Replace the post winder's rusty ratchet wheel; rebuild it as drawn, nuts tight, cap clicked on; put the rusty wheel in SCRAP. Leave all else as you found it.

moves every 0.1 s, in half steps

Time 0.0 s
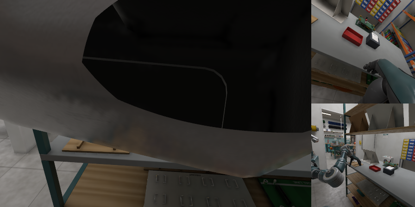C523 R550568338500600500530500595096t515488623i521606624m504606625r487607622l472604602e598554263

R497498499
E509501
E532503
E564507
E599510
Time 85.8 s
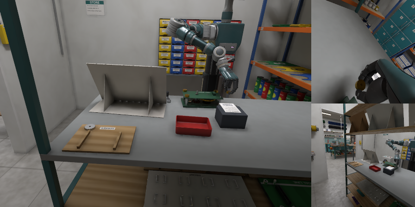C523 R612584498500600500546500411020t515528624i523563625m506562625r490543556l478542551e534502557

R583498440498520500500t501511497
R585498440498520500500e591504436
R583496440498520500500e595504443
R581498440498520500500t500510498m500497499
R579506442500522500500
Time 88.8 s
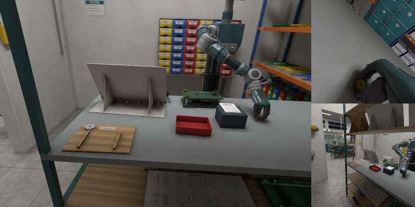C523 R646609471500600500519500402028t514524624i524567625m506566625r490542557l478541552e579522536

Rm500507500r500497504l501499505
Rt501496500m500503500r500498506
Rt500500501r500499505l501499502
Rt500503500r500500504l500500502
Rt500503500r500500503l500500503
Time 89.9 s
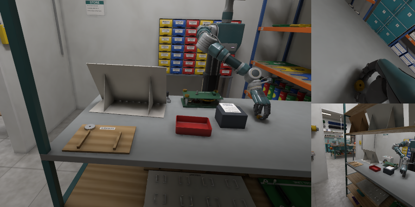C523 R646607471500600500518500402035t515522625i524572625m506572625r490540566l478539560e578521536

R502432502t500499500
R498416506
R492414510500504500500
R471424521500526500500
R450440536500552500500
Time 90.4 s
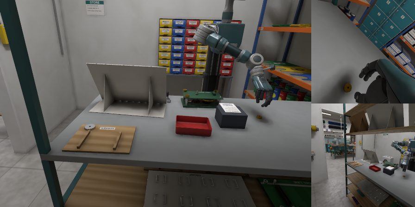C523 R643588473500600500511500401035t515522625i524572625m506572625r490540566l478539560e572509537

R430466549500572500500e474468509
R415486556500584500500e480480507
R409498560502588502500e474496509
R409500560502588502500e478506507
R409502560502588500500
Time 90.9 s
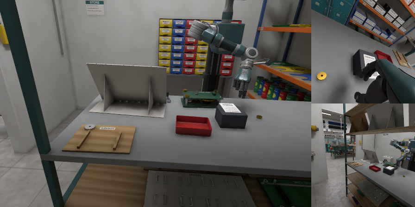C523 R621583487500600499443500418035t515522625i524572625m506572625r490540566l478539560e564504539

R407502562502588500500
R407502562502586502500
R407502562502586502500
R407502562502588500500e459506520
R407502562502588500500e459490522
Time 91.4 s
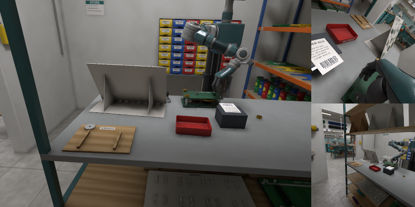C523 R597583502501600499402500481035t515522625i524572625m506572625r490540566l478539560e553507544

R409500560502588502500e457478526
R409500560500588502500e450482532
R407500562500588500500
R405500561502588500500
R405502561502588500500
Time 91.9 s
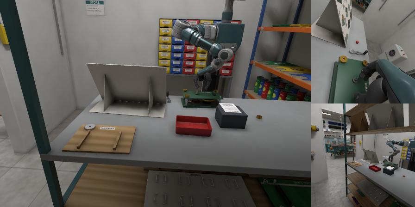C523 R572583517500600499417500556035t515522625i524572625m506572625r490540566l478539560e538504554

R409502560500588500500
R417502554500588500500
R430502547500592500500e447506563
R456502530500598498500
R483502513500602498500
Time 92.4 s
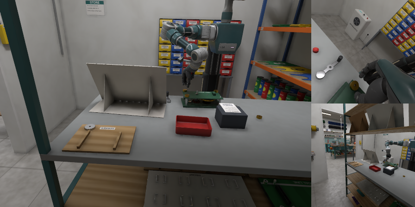C523 R552584529500600499486501599035t515522625i524572625m506572625r490540566l478539560e523507570

R500502504500604500500
R502502502500604500500
R500504504500604500500
R500504504498606500500
R502502502498606500500
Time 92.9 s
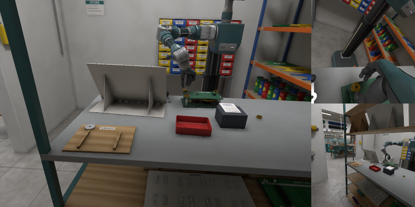C523 R552585529499600500572501569035t515522625i524572625m506572625r490540566l478539560e516510582

R502502502498604498500
R502504502498594498500
R502502502498580500500
R504500502498558500500
R504500502498536500500
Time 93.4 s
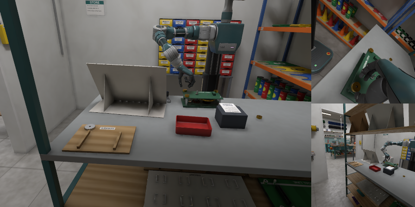C523 R552586529500600501600500499035t515522625i524572625m506572625r490540566l478539560e509511600

R504500502498518500500
R502500502
hold
hold
R502504502
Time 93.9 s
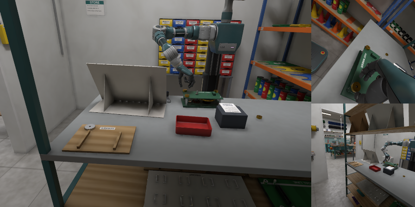C523 R552586529500600500600500491035t515522625i524572625m506572625r490540566l478539560e509511603

R502512502
R504522502
R504526502t500503500i500497500m500497500
R502522504t500506500i500495500m500495500
R502516502i500495500m500495500
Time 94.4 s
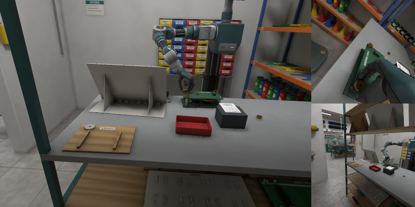C523 R552592529500600500600500491028t515525625i524568625m506569625r490540566l478539560e509512601

R502508502t500505500i500495500m500495500
Rt500505499i500498499m500498499
Rt501520493i499491497m500492496r500501498l501501498
Rt502524491i498490496m500490495r500500497
Rt503528489i498488496m500489495l501500497
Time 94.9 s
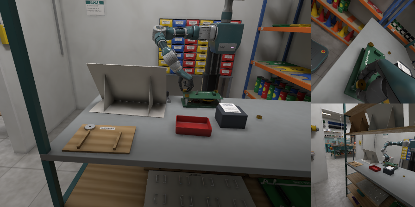C523 R552593529500600500600500491019t516530623i523564624m506564624r490540564l479540558e509512601

Rt503534485i498484495m499485494r500500497l500500497
Rt504535483i498483494m499484493r500500497
Rt503536484i498482494m499483493r500500497l500500498
R504496500500492500500t502531487i498486495m500486494r500500497l501501498
R504496502500456500500t502527490i498488496m500488496l501501498
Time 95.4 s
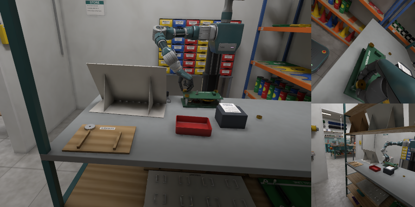C523 R552592529500600500600500496018t516530624i524563624m506564624r490540560l479540554e509512600

R504498502500416500500t501522492i498491497m500491497r500501497l500501498e522500423
R506498500500394500500t500516495i498494498m500494498l500500498
R506498500500388502500t500512497i499496499m500495499r500501498l500500498
R506498502502388502500t499510497i499496499m500497499r500501498l500501498e540498414
R504498502502388502500
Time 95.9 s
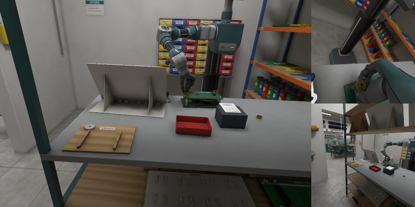C523 R552592529500600499562501578020t516529624i524564625m506564625r490541557l478541551e517512580

R504498502502388502500t499514496i499495499m500496498r500501499
R504498502502388502500t499516496i499493499m500494498r499502499
R504498502502388502500t500520494i498491498m500492497
R504498502500388502500t500521493i498490497e522488469
R504498502500388502500t499518494i498491497
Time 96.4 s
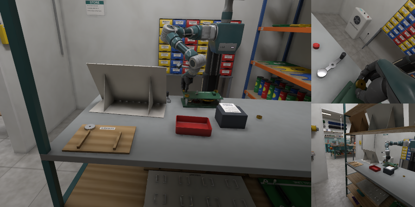C523 R552592529500600499468501595019t516530624i524564625m506564625r490543556l478542551e524511568

R504498502502388502500t499515496i499493498m499493498
R504498502502388502500t498513496i499494498m500494498
R504498502500388500500t498512497e491484514
R504498502500388500500t498511497m500495498
R504498502500388502500t499510497
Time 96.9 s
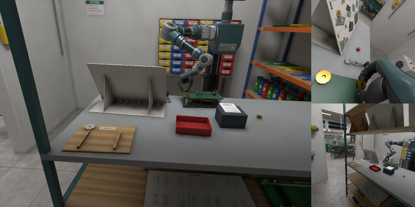C523 R552592529500600500403500524020t515530624i523564625m506565625r490543556l478542551e523507570

R504500502500388502500t500511497
R504500502500388500500
R502498502500388500500t500513496i499493498m500493497
R502498502498390500500t501514496m500492497
R502498502498390500500
